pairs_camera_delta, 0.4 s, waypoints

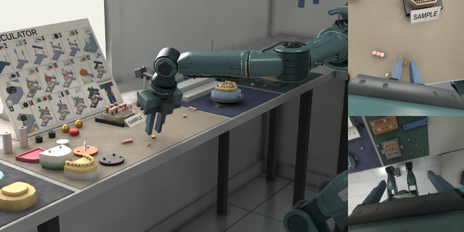R 473 -399 2036, 0 95 31, 61 -25 75, 110. L -55 34 1562, -19 80 57, 82 -18 54, 19. Base. Camera 553, 0 -95 -31

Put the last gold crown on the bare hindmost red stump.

R: position x=+0 y=+0 z=+0 | L: position x=-2 y=+10 z=+6 rotation rx=+0.0 ry=-0.1 rz=+0.0
